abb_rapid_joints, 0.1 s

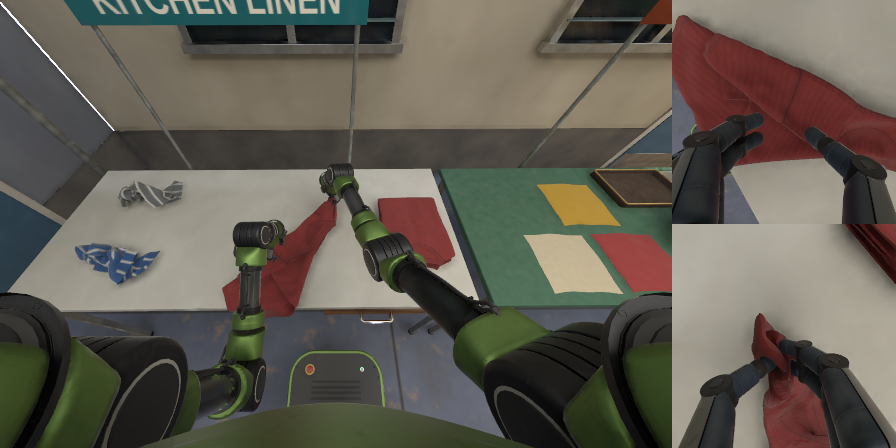R joints -19 44 47 12 -51 143, 762 8 887, 16 -14 -98, -67 -74 0, 0, tips 0 -12 143, 12 3 146, -12 3 145. L joints 0 -3 121 10 -78 154, 498 218 909, 6 12 -99, 91 -42 1, 45, tips 0 32 146, 12 -30 147, -12 -30 147. Torso joints 637. Base. Head 0 55. Camera 107 1 1632, 57 0 -82, 0 -100 0
T_ROB_R: MoveAbsJ [-19.1,44.0,47.4,12.4,-51.2,142.8], vmax, fine, tool0;
T_ROB_R: g_MoveTo 0.0;
T_ROB_R: Set_thumb [0.0,-11.7,143.0];
T_ROB_R: Set_index [11.5,2.7,146.4];
T_ROB_R: Set_middle [-11.5,3.2,145.2];
T_ROB_L: MoveAbsJ [-0.2,-3.1,121.2,10.4,-78.3,154.1], vmax, fine, tool0;
T_ROB_L: g_MoveTo 44.6;
T_ROB_L: Set_thumb [0.0,31.6,145.6];
T_ROB_L: Set_index [11.5,-30.2,146.9];
T_ROB_L: Set_middle [-11.5,-30.1,146.8];
Set_torso [637.4];
Set_base [0.0,0.0,0.0];
Set_head [0.0,55.0];

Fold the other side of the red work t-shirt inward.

T_ROB_R: Set_thumb [0.0,15.0,126.6];
T_ROB_R: Set_index [11.5,-22.2,131.4];
T_ROB_R: Set_middle [-11.5,-17.3,133.2];
T_ROB_L: MoveAbsJ [0.3,-3.2,118.9,9.8,-76.5,158.2], vmax, fine, tool0;
T_ROB_L: g_MoveTo 45.0;
T_ROB_L: Set_thumb [0.0,31.9,145.7];
T_ROB_L: Set_index [11.5,-30.5,147.0];
T_ROB_L: Set_middle [-11.5,-29.8,147.0];
Set_base [0.0,-0.1,0.0];
Set_head [0.0,54.8];
